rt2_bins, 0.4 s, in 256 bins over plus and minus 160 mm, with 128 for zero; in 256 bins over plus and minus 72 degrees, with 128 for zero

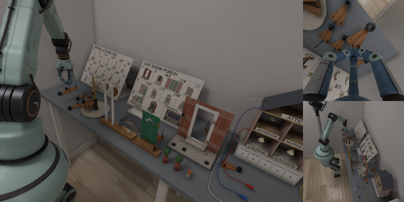R 350 353 930, 1 1 -100, -21 98 0, 0, tips 0 -8 146, 6 3 146, -8 5 146. Base. Camera -152 -559 1418, 73 44 -52, 57 -82 10

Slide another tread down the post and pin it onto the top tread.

0 125 98 163 128 128 85 255 128 128 128 128 128 128 128 128 128 128 128 128
